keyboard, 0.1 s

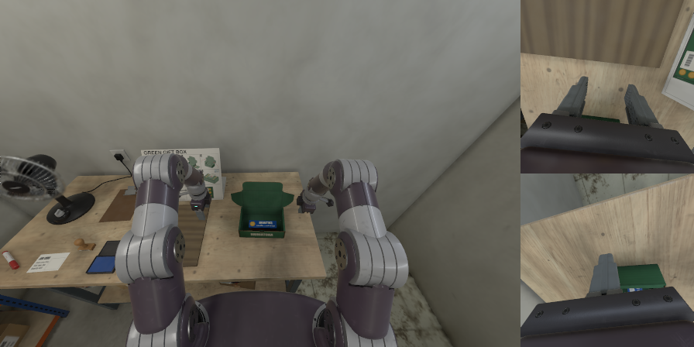R 203 718 492, -9 98 17, -5 17 -98, 0. L -266 695 471, -5 100 0, 4 0 100, 59. Base. Camera 818, 0 69 73, 100 0 0

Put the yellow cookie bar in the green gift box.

L> a23 w5 j1
